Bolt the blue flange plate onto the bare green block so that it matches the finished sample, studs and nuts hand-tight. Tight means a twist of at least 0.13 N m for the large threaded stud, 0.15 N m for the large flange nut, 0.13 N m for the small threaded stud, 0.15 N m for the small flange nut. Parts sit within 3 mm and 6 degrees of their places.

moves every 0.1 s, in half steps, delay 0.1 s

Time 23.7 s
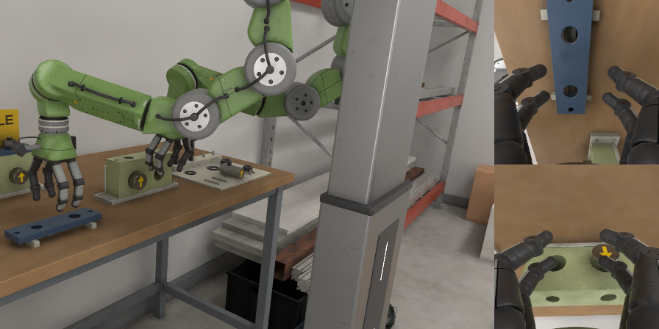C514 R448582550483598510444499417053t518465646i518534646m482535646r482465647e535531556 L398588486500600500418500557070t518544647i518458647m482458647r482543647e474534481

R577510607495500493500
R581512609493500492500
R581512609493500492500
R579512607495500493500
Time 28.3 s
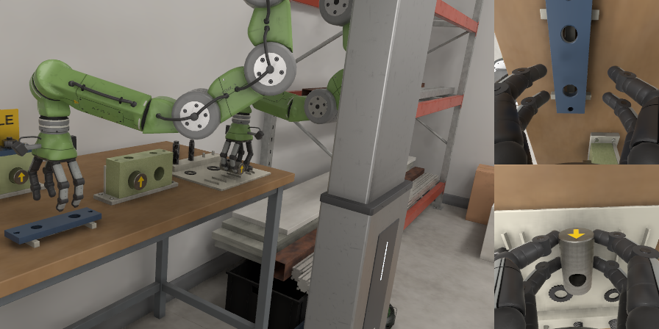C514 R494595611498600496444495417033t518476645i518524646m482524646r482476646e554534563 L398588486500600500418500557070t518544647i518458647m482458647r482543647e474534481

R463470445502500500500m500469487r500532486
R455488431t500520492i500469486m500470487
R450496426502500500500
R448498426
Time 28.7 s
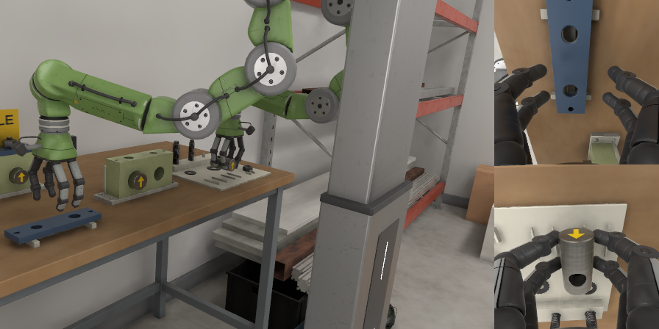C514 R486591599499600497444497417033t518476645i518524646m482525646r482476646e554533563 L398588486500600500418500557070t518544647i518458647m482458647r482543647e474534481

R448498426500500500500i500470487r500531486
R450498426500500500500
R450496426502500500500
R448496426
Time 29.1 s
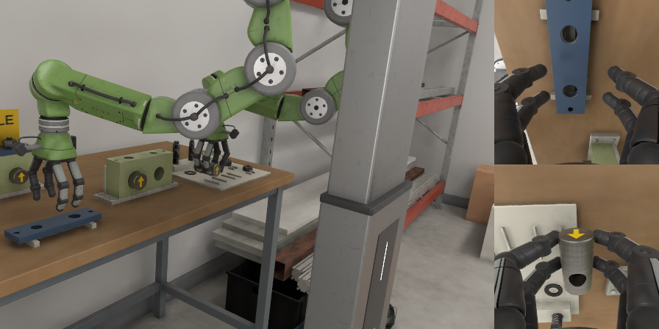C514 R474592584500600498444499417033t518476645i518524646m482525646r482476646e549534563 L397588486500600500418500557070t518544647i518458647m482458647r482543647e474534481

R449496424
R448496426500500502500
R450496426500500500500
R452496428502500500500
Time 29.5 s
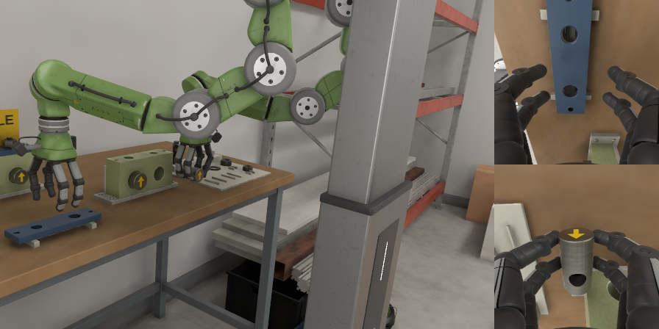C514 R463592568501600499444500417033t518476645i518524646m482525646r482476646e541534562 L397588486500600500418500557070t518544647i518458647m482458647r482543647e474534481

R458494440
R469494454
R485494476
R497494493
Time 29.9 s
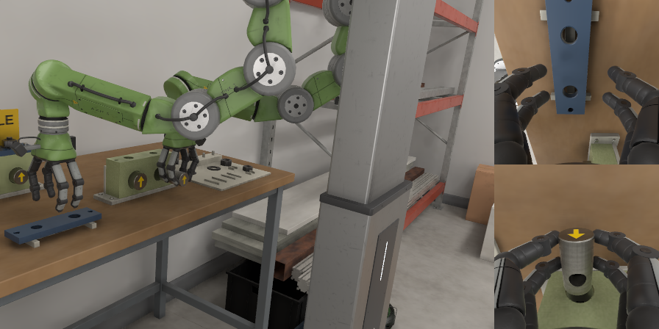C514 R454593556501600500444501417033t518476645i518525646m482525646r482476646e531533559 L397588486500600500418500557070t518544647i518458647m482458647r482543647e474534481

hold
hold
hold
hold
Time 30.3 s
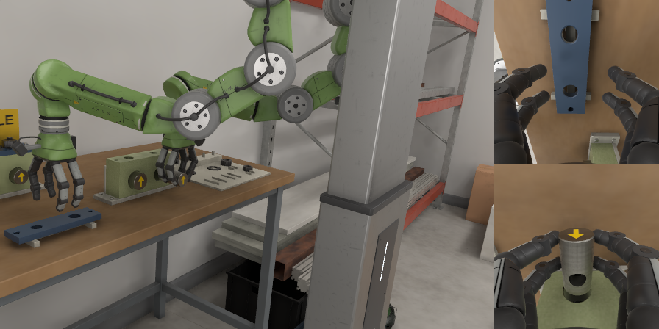C514 R454592556501600500444500417033t518476645i518524646m482525646r482476646e531533559 L398588486500600500418500557070t518544647i518458647m482458647r482543647e474534481

hold
R502496500
hold
hold
R504494501
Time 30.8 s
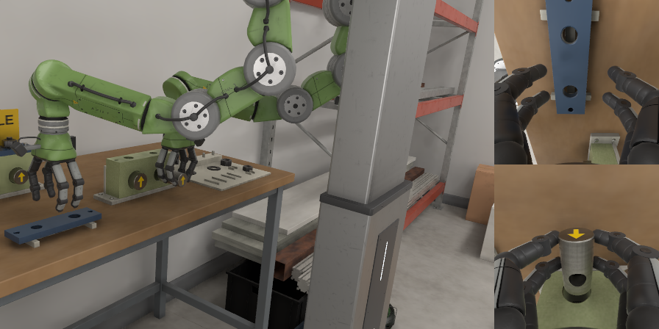C514 R454593556501600500444500417033t518476645i518524646m482525646r482476646e531534559 L397588486500600500418500557070t518544647i518458647m482458647r482543647e474534481

hold
R499496504500500502500
R494496509499500504500
R489496514499500506500
R486496516
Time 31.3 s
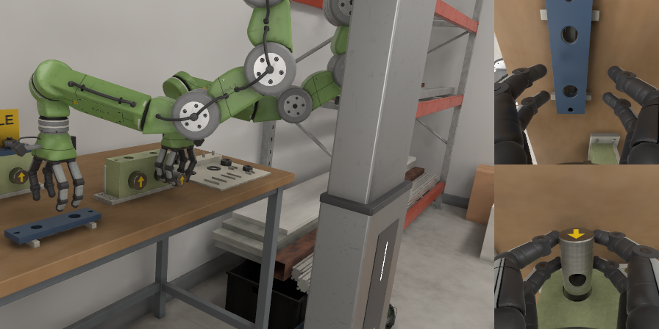C514 R453593557499600499444499417033t518476645i518524646m482525646r482476646e530534559 L397588486500600500418500557070t518544647i518458647m482458647r482543647e474534481

R484496515
R483494513
R481492514
R483494515
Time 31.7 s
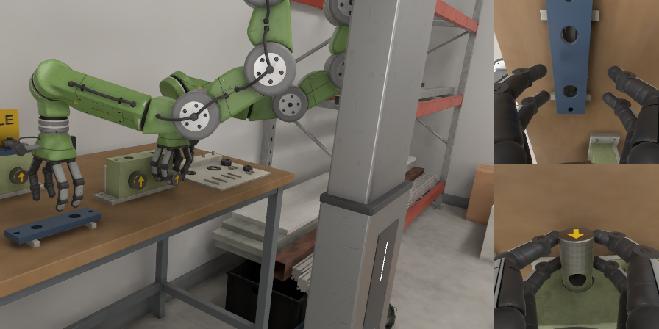C514 R449593560498600499444498417033t519476645i518524646m482525646r482476646e528533560 L397588486500600500418500557070t518544647i518458647m482458647r482543647e474534481

R487494512
hold
hold
hold
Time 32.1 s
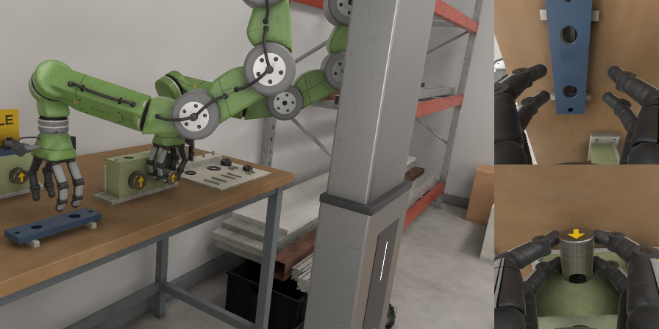C514 R446593562498600499444498417033t518476645i518525646m482525646r482476646e525532560 L397588486500600500418500557070t518544647i518458647m482458647r482543647e474534481

hold
R504498501t500515495i500477492m500477492r500524491
R504498501500502500500t500505499i500492498m500492498r500508498
Rt500499500i500501500m500501500r500499500
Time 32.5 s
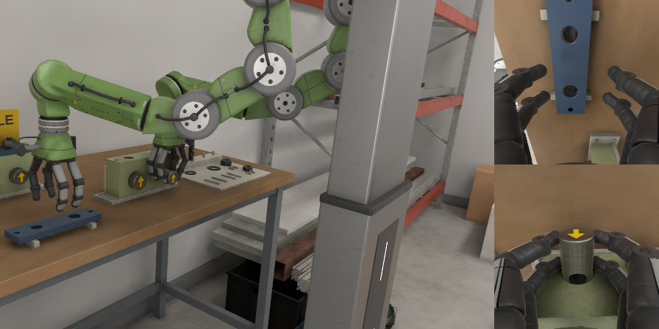C514 R446593562498600499444498417033t518476645i518525646m482525646r482476646e525532560 L397588486500600500418500557070t518544647i518458647m482458647r482543647e474534481

Rt500499500r500499500
Rt500498500i500501500m500501500r500498500
R506498499t500498500i500501500m500501500r500498500
R521500488502500502500
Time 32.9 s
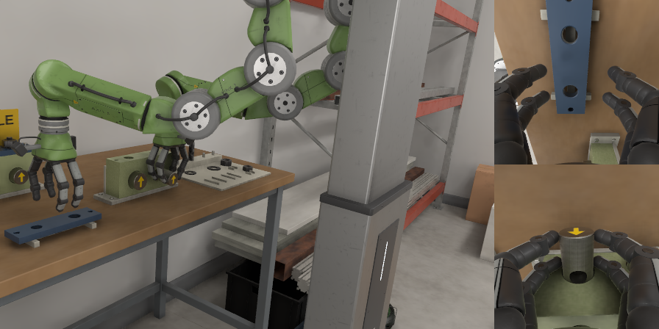C514 R446593562498600499443498418039t518473646i518528646m482528646r482473646e525532560 L398588486500600500418500557070t518544647i518458647m482458647r482543647e474534481

R538502475505500505500
R559502464506500509500
R565502457508500512500i500501500m500501500r500498500
R543504450512500513500t500499500i500502500
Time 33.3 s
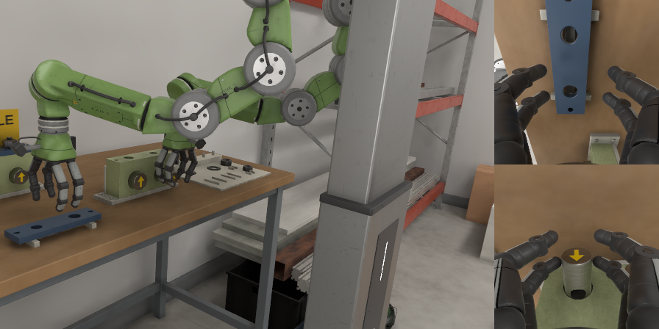C514 R454593556493600503443498418040t518472646i518528646m482528646r482472646e534535559 L397588486500600500418500557070t518544647i518458647m482458647r482543647e474534481

R510506451512500513500m500502500r500498500
R482506468510500510500t500498500
R468502487507500508500i500501500
R470498506501500504500
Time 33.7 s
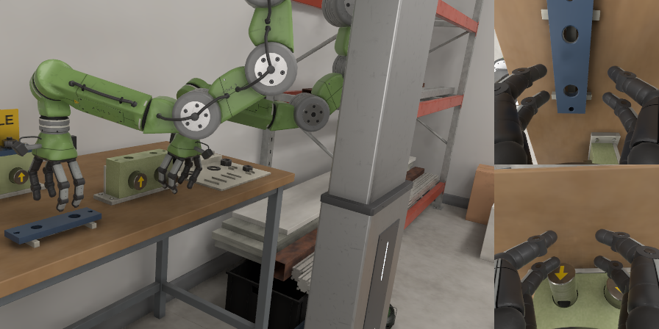C514 R455595548485598511443501418044t518470646i518530646m482530646r482470646e540538556 L398588486500600500418500557070t518544647i518458647m482458647r482543647e474534481

R474494515
R478492518
R471490522t500500501r500499501
R475496519
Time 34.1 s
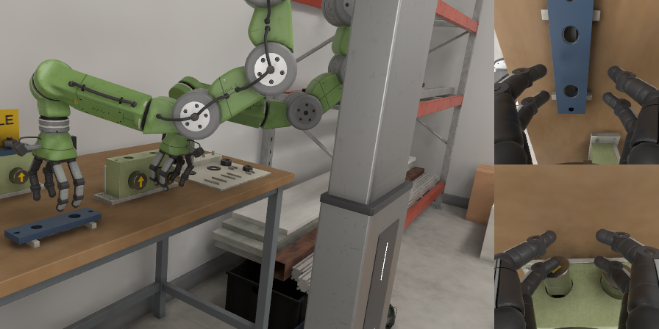C514 R449594550484598511443500418045t518470646i518530646m482530646r482470646e536537556 L398588486500600500418500557070t518544647i518458647m482458647r482543647e474534481

R478496518
R487498512
hold
hold
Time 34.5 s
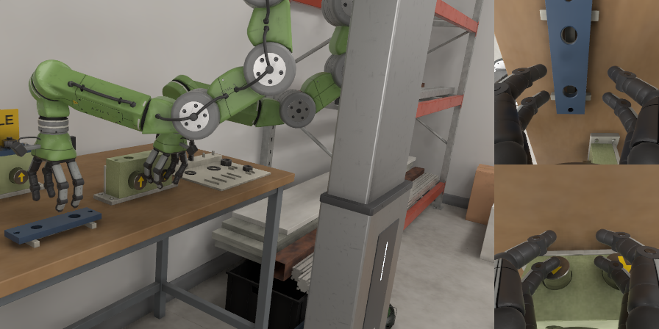C514 R445593553484598511443500418045t518470647i518530646m482530646r482470647e532536556 L397588486500600500418500557070t518544647i518458647m482458647r482543647e474534481

R514496493t500505500i500495500m500496500r500505500
R526488485
R523462487m500496500
R513434495500496500500t500507498i500491498m500491498r500509498
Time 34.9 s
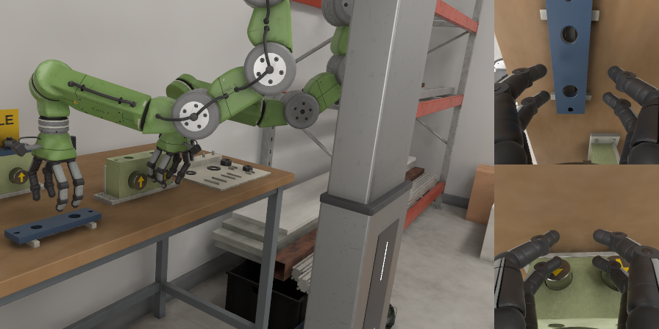C514 R448592551484598511443500418036t518474647i518526646m482527646r482474647e534537556 L397588486500600500418500557070t518544647i518458647m482458647r482543647e474534481

R505418505500486498500t500501500i500499500m500499500r500501500
R500418520499474496500
R495438554497458493500
R489462588498446491500m500501501
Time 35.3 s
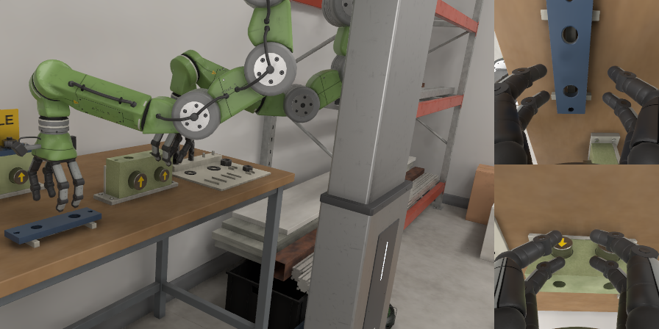C514 R448575554483598508455500411032t518476647i518524646m482525646r482476646e534532556 L398588486500600500418500557070t518544647i518458647m482458647r482543647e474534481

R486484612498440489500r500499500e470466535 Le498502500
R484494621498440489500
R483496625500440490500
R484498623502440490500
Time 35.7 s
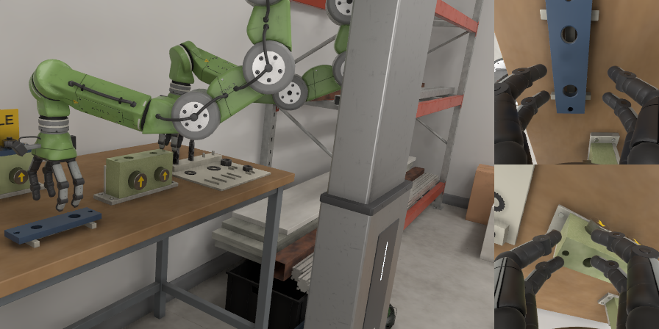C514 R445572577489599500497499400033t518475647i518524646m482525647r482475647e528526564 L397588486500600500418500557070t518544647i518458647m482458647r482543647e474534481

R484498623504440493500
R484500623504438493500
R485500619506440493500
R486500612508446493500
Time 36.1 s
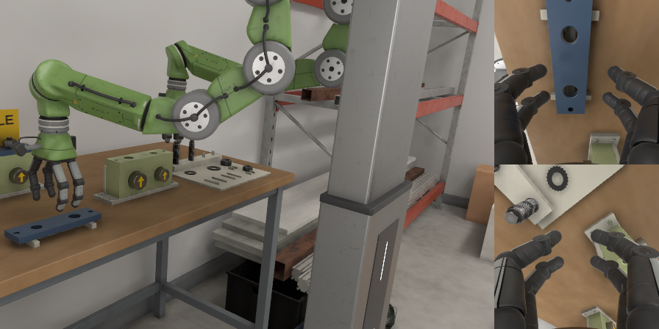C514 R442573604496600497541499409033t518475647i518524646m482525647r482475647e517518575 L397588486500600500418500557070t518544647i518458647m482458647r482543647e474534481

R490500584507458495500
R494498556504472499500
R498498526504486501500
hold
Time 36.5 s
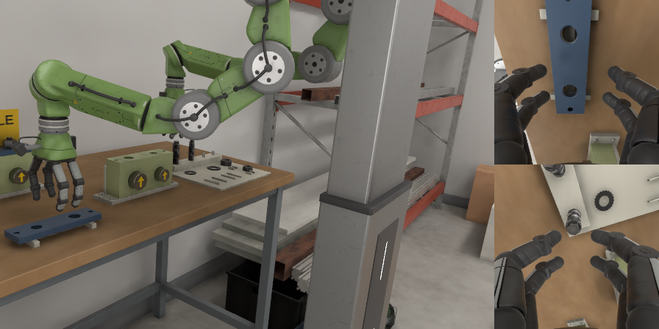C514 R440573620500600499564499423033t518475647i518524646m482525647r482475647e509511585 L397588486500600500418500557070t518544647i518458647m482458647r482543647e474534481

hold
R502498498500500500500
hold
hold
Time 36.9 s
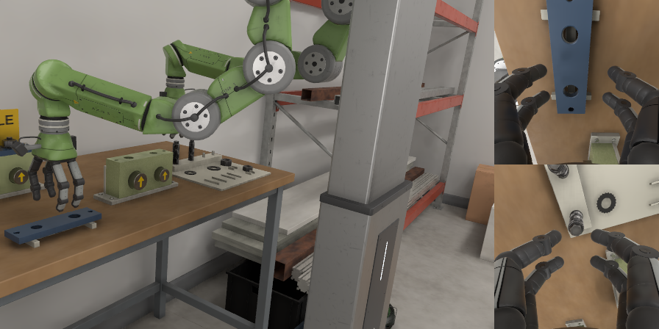C514 R440573620500600500565500424033t518475647i518524646m482525647r482475647e509511585 L398588486500600500418500557070t518544647i518458647m482458647r482543647e474534481

R500520498
R498540498
R500548498
R500540498
